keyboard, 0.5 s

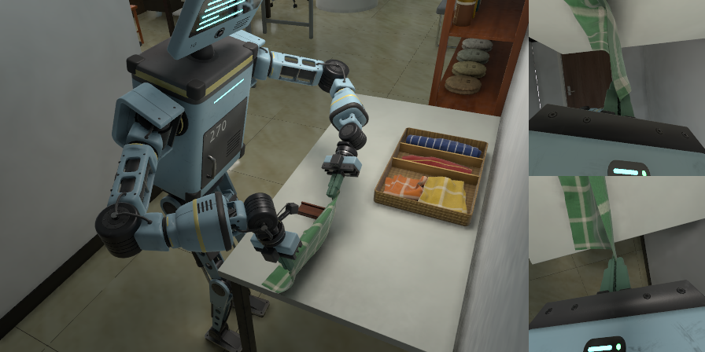R 3 842 743, 27 96 11, 85 -18 -49, 2. L 149 845 1023, -41 46 -79, 77 -29 -57, 2. Base. Camera 1825, -4 60 80, 100 7 0

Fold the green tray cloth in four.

R> d43 f19 s23 q1 j1 x2 L> d44 f22 s23 l1 x2
